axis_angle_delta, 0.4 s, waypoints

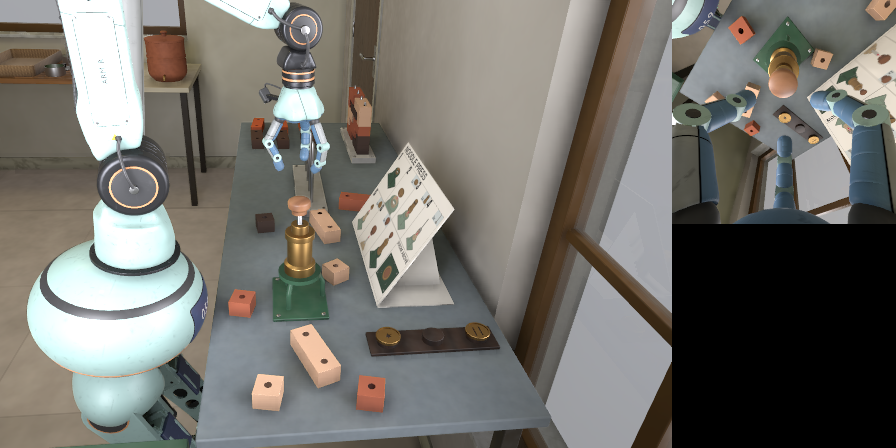R 283 58 339, 2 0 -100, 97 26 2, 62, tips 0 -40 147, 33 20 147, -33 20 147. Base. Camera 236 -897 728, 11 87 -48, 99 -11 4

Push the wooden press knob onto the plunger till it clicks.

position: 0.0 0.0 1.2; rotation: 0.24 -0.97 0.00 0.3; gripper: 6.4; index: 0.0 0.0 0.0; middle: -0.1 0.1 0.0
base: 0.0 0.0 0.0
